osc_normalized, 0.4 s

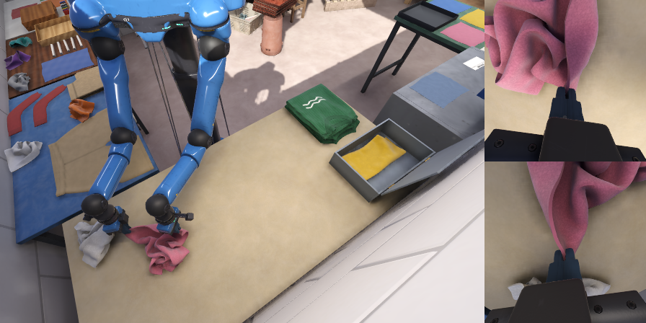R 689 -137 885, 13 4 -99, 95 28 14, 3. L 670 76 887, 10 -1 -99, -99 11 -10, 3. Base. Camera 869 423 1792, -51 -10 -85, -9 99 -6

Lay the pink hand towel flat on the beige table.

[0.003, 0.002, 0.004, 0.000, 0.000, 0.000, 0.89, -0.003, 0.001, 0.004, 0.000, 0.001, 0.008, 1.00, 0.000, 0.000, 0.000]
